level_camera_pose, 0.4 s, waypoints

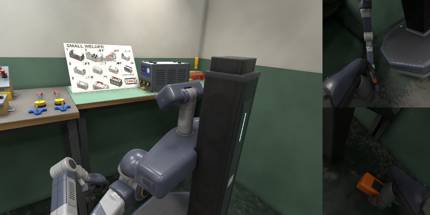R -271 1085 956, 0 100 0, -69 0 72, 38, tips 15 16 124, 21 69 126, 4 70 125, -12 70 121, -28 69 109. L -247 652 604, 0 100 0, -65 0 -76, 16, tips 17 -25 106, 17 -69 107, 7 -43 74, -10 -41 66, -21 -39 60. Base. Camera 1104, 2 34 94, 100 -5 0
R432771489500600500431500572038t500500500i500500500m500500500r500500500l500500500 L438663401500600500435500424016t500500500i500500500m500500500r500500500l500500500 B500500500

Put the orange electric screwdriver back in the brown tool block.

R432771489500600500431500572021t503536489i498480494m500490497r500496499l500498500 Lr500500499
